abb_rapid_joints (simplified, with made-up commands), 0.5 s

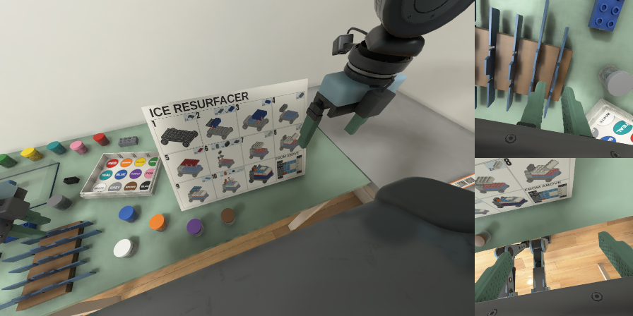R joints 16 131 29 131 126 -72 51, 366 -280 244, 0 0 -100, 0 -100 0, 110. L joints 89 72 -58 114 -99 96 -49, 447 391 76, 0 2 -100, 100 3 0, 22. Torso joints 345. Base. Camera 205 -24 477, 57 -20 -80, -33 -95 0
T_ROB_R: MoveAbsJ [16.3,130.6,29.5,130.7,126.3,-72.1,50.8], v10, fine, tool0;
T_ROB_R: g_MoveTo 110.0;
T_ROB_L: MoveAbsJ [89.3,71.8,-58.1,114.4,-98.9,95.5,-49.1], v10, fine, tool0;
T_ROB_L: g_MoveTo 21.9;
Set_torso [344.8];
Set_base [0.0,0.0,0.0];

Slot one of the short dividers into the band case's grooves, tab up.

T_ROB_L: MoveAbsJ [85.0,71.7,-59.7,113.1,-101.8,89.8,-50.2], v80, fine, tool0;
Set_base [-0.1,0.2,0.0];
